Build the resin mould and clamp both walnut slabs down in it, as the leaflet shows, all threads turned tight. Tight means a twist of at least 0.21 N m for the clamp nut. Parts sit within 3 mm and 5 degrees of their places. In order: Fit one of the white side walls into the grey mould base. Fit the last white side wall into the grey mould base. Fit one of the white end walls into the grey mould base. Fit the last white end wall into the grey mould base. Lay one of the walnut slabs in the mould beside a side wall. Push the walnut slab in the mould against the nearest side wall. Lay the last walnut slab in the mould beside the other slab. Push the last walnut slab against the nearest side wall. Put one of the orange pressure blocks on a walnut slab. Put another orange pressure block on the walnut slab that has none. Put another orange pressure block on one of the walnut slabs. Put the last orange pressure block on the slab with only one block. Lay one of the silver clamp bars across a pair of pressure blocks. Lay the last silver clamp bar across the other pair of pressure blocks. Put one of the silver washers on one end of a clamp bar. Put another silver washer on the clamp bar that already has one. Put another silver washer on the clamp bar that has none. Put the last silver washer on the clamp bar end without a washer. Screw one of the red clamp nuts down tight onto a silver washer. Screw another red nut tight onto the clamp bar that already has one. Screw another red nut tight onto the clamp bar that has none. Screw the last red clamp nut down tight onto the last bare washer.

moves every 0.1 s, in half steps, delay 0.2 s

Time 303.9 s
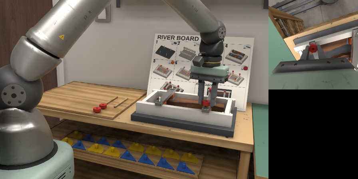C516 R560571465500600500424500565028e491471424

R496502500500616500500
R496502500500616500500
R496502500500616500500
R496502500500616500500
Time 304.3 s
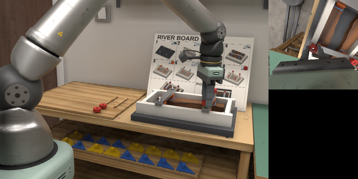C516 R560572465500600500515500599028e488470431

R497502501500614500500
R497502501500614500500
R497502501500616500500
R496502503500616500500
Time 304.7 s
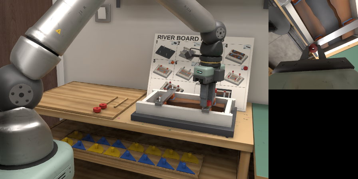C516 R560572465500600500586500550028e485471438

R496502503500616500500
R499502502500614500500e490506524
R499502502500606500500
R499502502500566500500
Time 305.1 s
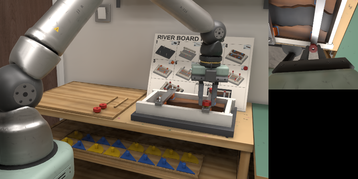C516 R560572465500600500593500464028e482472444

R499502502500522500510
hold
hold
hold
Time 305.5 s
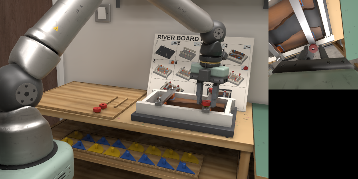C516 R560572465500600500579500438038e481473446

R500500500500492500500
R500500500500454500500
R500498500500412500500
R501498498500394500500
R500500500500392500500
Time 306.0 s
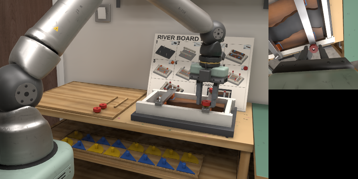C516 R560572465500600500592500460038e482472444

R500500500500390500500
R500500500500390500500
R500500500502392501500
R500500500502392501500
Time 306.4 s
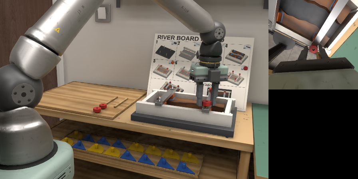C516 R560572465500600500591500542038e485471438

R500500500500392500500e515498467
R500500500500392500500
R500500500500392500500
R500500500500390500500
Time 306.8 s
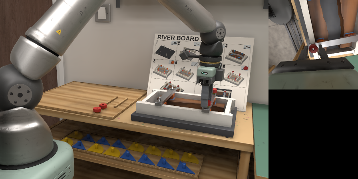C516 R560572465500600500529500596038e488470431

R500500500500390500500
R500500500500392500500
R500500500500392500500
R500502500500392500500
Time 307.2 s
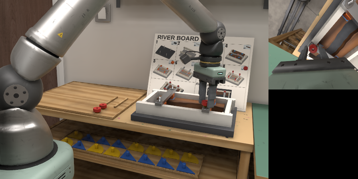C516 R560572465500600500447500585038e490470425

R500502500500392500500
R500500500500392500500e518506469
R500498500500390500500
R501500498500390500500
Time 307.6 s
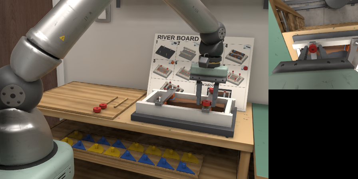C516 R560572465500600500402500517038e494472419

R500502500500392500500
R500500500500392500500
R500500500500392500500
R500500500500392500500
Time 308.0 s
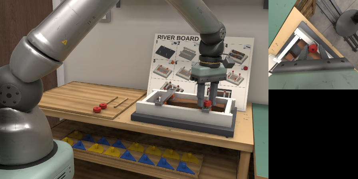C516 R560572465500600500422500438038e497473413

R500500500500390500500e519516467
R500500500500398500500
R500500500502440501500
R500500500502480501500
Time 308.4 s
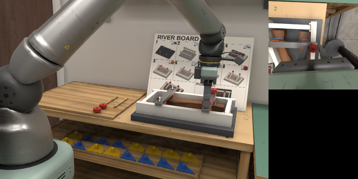C516 R560572465500600500495500400038e501477407

hold
hold
R499500502500502500462
hold
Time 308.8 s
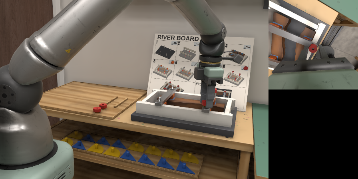C516 R560572465500600500513500401038e501477406

hold
hold
R500500500500508500500
R500500500500548500500
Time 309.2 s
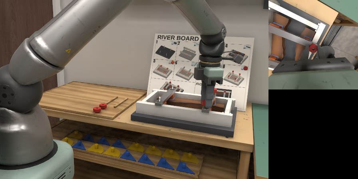C516 R560572465500600500512500401028e501477406

R500500500500590500500
R500500500500608500500
R500500500500610500500
R500500500498610499500
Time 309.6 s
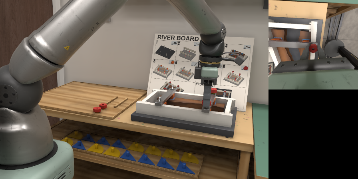C516 R560572465500600500455500410028e499475411

R500500500500612500500
R498500499500612500500
R498500499499610502500e488494523
R498500499499610502500
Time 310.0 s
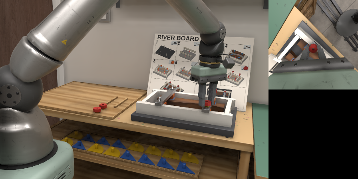C516 R560572465500600500403500475028e494472418

R498500499499612502500
R498500499499612502500
R498500499499610502500
R496500498499610502500
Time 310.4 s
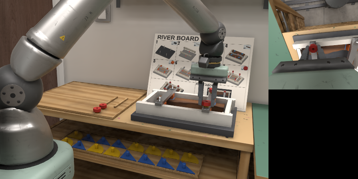C516 R560572465500600500418500558028e492471423

R496500498500612500500
R496500500500612500500
R496500500502612501500e490500520
R496500500502610501500
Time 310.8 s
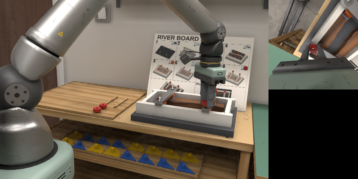C516 R560572465500600500491500600028e488470430

R496500500502610501500
R497500501502610501500
R497500501502612501500
R496500503500612500500
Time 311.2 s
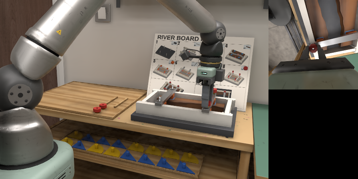C516 R560572465500600500569500572028e486471435

R496500503500610500500
R496500503500610500500
R497500501500612500500
R499500502500610500500e491506522
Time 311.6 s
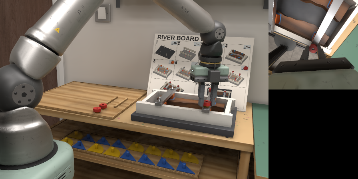C516 R560572465500600500600500494028e483472442

R499500502500602500500
R499500502500564500500
R499500502500522500510
hold
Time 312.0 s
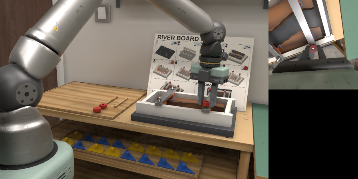C516 R560572465500600500572500431028e481473447

hold
hold
R500500500500492500500
R500500500500452500500
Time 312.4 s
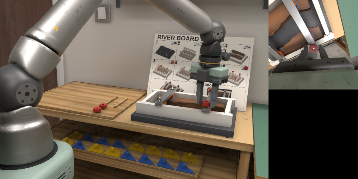C516 R560572465500600500571500430038e481473447

R500500500500410500500
R500500500500394500500
R500500500500392500500
R500500500500392500500
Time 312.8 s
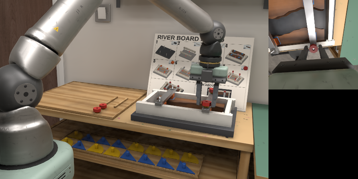C516 R560572465500600500598500479038e482472443

R500500500500390500500
R500500500500390500500
R501500498500392500500
R500500500499392502500
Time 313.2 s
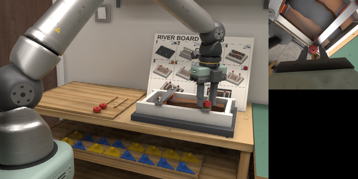C516 R560572465500600500580500560038e485471437

R500500500499392502500e516500468
R500500500502390501500
R501500498502392501500
R500500500500392500500
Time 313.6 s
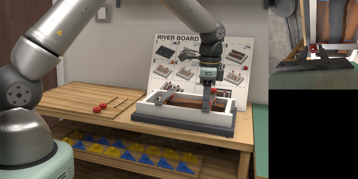C516 R560572465500600500508500600038e488470430

R499500502500392500500
R498500499500392500500
R500502500500392500500
R500500500500390500500
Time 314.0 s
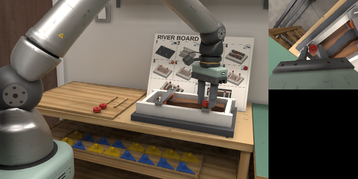C516 R560572465500600500431500573038e491471425

R500500500500390500500
R500500500500392500500e516506468
R500500500500392500500
R501500498500392500500
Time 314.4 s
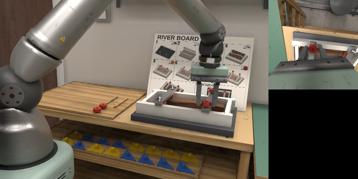C516 R559572465500600500400500496038e494472419

R500500500500392500500
R500500500500392500500
R500500500500390500500
R500502500502390501500
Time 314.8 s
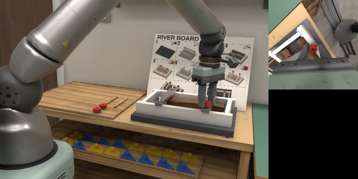C516 R560572465500600500436500423038e497474413

R500500500502400501500e518516469
R500500500500440500500
R500500500500480500500
hold
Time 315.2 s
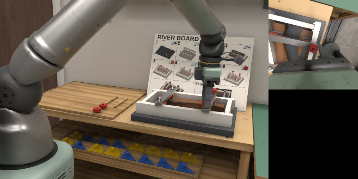C516 R560572465500600500497500400038e500476408

R500500500
R500500500500500500462
hold
R500500500
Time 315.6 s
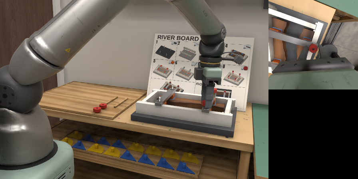C516 R560572465500600500501500400030e501477407

hold
R500500500500510500500
R500500500500550500500
R500500500500594500500
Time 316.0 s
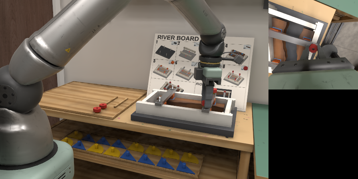C516 R560572465500600500498500400028e501477407

R500500500500612500500
R500500500500616500500
R500500500500616500500
R498500499500614500500e486490524
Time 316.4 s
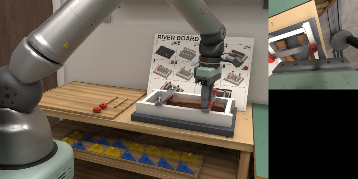C516 R560572465500600500427500432028e497473414

R498500499500616500500
R498500499500616500500
R498500499499616502500
R498500499499616502500
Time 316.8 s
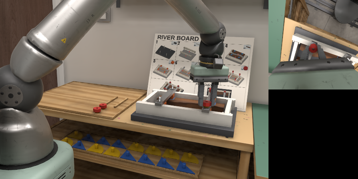C516 R560572465500600500401500514028e493471420

R498500499499616502500
R496500498499614502500
R496500498499614502500
R496500500499616502500e488500523
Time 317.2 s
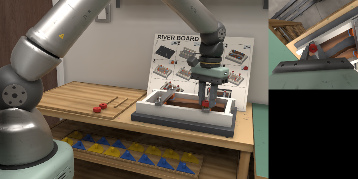C516 R560572465500600500450500586028e490470427

R496500500499616502500
R496500500500616500500
R496500500502616501500
R497500501502614501500
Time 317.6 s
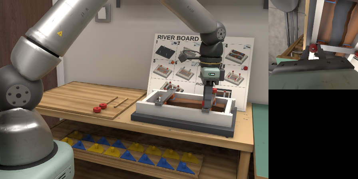C516 R560572465501600500536500593028e487470433

R496500503500614500500
R496500503500616500500
R496500503502616501500
R496500503502616501500e490504524
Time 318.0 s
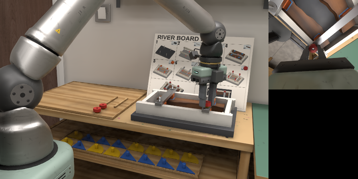C516 R560572465500600500595500530028e484471439

R498500504500616500500
R499500502500606500500
R499500502500564500500
R499500502500522500510
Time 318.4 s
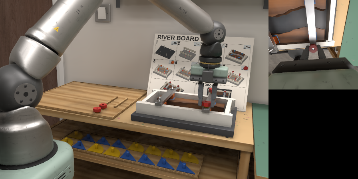C516 R560572465500600500584500446028e481473446

hold
hold
hold
R500500500500490500500
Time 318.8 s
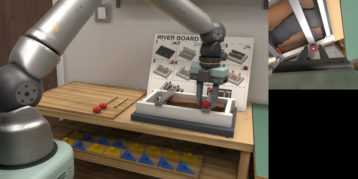C516 R560572465500600500578500438038e481473447

R500500500500450500500
R500500500500410500500
R501500498500392500500
R500502500500388500500
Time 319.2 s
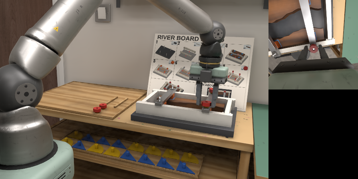C516 R560572465500600500596500471038e482472444

R500500500500388500500
R500500500500388500500e515494465
R500500500500386500500
R500500500500388500500
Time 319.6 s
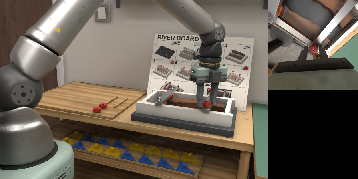C516 R560572465500600500584500554038e485471437

R500500500500388500500
R500500500499388502500
R500500500499388502500
R500500500500388500500
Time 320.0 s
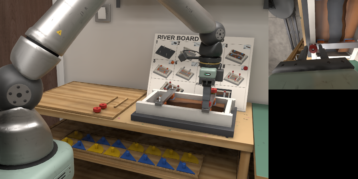C516 R560572465500600500523500597038e487470432

R499500497500388500500
R500500500500388500500
R500500500500388500500e517506466
R500500500500388500500
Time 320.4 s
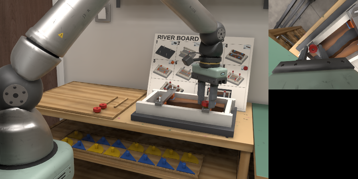C516 R560572465500600500432500573038e491471425

R500500500500388500500
R499500502500396500500
R500500500500436500500
R500500500500478500462
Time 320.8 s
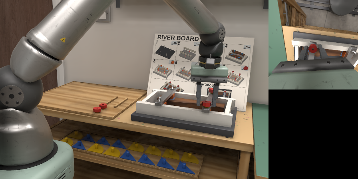C516 R560572465500600500400500497038e494472419

hold
hold
hold
R498500499500510500500
R498500499500550500500
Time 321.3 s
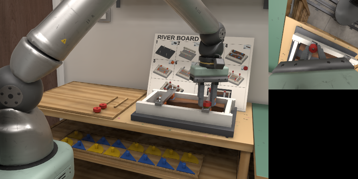C516 R560572465500600500401500487028e494472418

R498500499500592500500
R498500499500612500500
R498500499500616500500
R498500499502616501500
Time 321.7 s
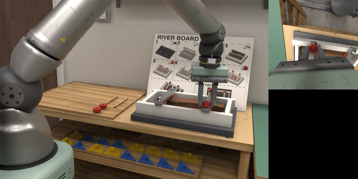C516 R560572465500600500406500534028e492471422

R498500499502616501500
R497500501500614500500e488498523
R497500501500614500500
R497500501500616500500
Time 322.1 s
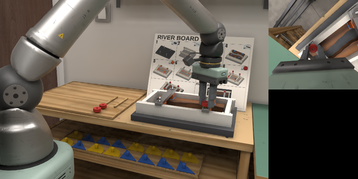C516 R560572465500600500467500594028e489471428

R497500501500616500500
R497500501500616500500
R497500501500616500500
R497500501500616500500
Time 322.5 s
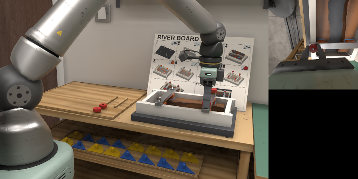C516 R560572465500600500551500586028e486471435

R497502501502616501500
R497500501502616501500
R499500502500612500500e490504524
R499500502500590500500
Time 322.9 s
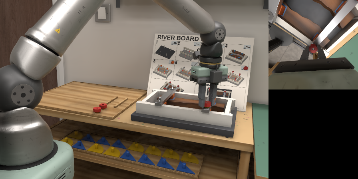C516 R560572465500600500599500515028e483472441

R499500502500564500500
R499500502500536500500
hold
hold
